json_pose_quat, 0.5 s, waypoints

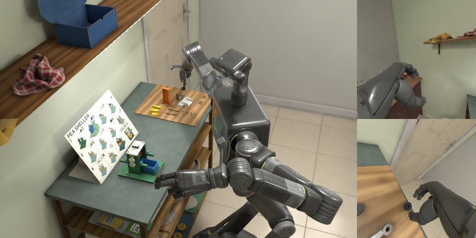R 78 -885 64, 0 0 -100, 1 -100 0, 40, tips 15 19 125, 23 74 125, 6 74 125, -10 40 66, -22 40 59. L 333 418 509, 61 -45 -66, -80 -35 -50, 61, tips 15 -8 124, 24 -85 125, 6 -85 125, -10 -40 66, -21 -39 59. Base. Camera 406 1268 1382, -11 -80 -59, -99 16 -3
{"right": {"position": [0.078, -0.885, 0.064], "rotation": [0.001, -1.000, -0.007, 0.001], "gripper": 0.040, "thumb": [0.015, 0.019, 0.125], "index": [0.023, 0.074, 0.125], "middle": [0.006, 0.074, 0.125], "ring": [-0.010, 0.040, 0.066], "little": [-0.022, 0.040, 0.059]}, "left": {"position": [0.333, 0.418, 0.509], "rotation": [0.017, -0.708, 0.572, -0.415], "gripper": 0.061, "thumb": [0.015, -0.008, 0.124], "index": [0.024, -0.085, 0.125], "middle": [0.006, -0.085, 0.125], "ring": [-0.010, -0.040, 0.066], "little": [-0.021, -0.039, 0.059]}, "base": [0.000, 0.000, 0.000]}

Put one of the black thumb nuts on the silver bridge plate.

{"right": {"position": [0.081, -0.886, 0.035], "thumb": [0.015, 0.019, 0.124], "little": [-0.021, 0.040, 0.059]}, "left": {"rotation": [0.016, -0.708, 0.572, -0.415], "gripper": 0.062, "little": [-0.021, -0.039, 0.060]}}
